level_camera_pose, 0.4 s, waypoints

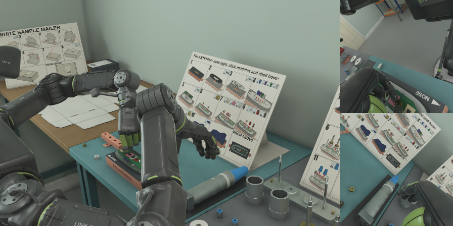R 16 489 825, 0 100 1, 69 -1 73, 96, tips 15 -12 123, 21 106 124, 4 106 125, -13 107 122, -28 104 102. L -167 585 1074, -2 100 -2, -10 2 100, 3, tips 18 -33 107, 18 -58 108, 6 -45 63, -10 -42 56, -22 -42 51. Base. Camera 641, -2 40 92, 100 6 0
R504622456500600501569499573096t500500500i500500500m500500500r500500500l500500500 L458646518498600498490502600003t500500500i500500500m500500500r500500500l500500500 B500500500

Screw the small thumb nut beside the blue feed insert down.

L458646518497600499568503573000t500492496i501507496m500500501l501501500
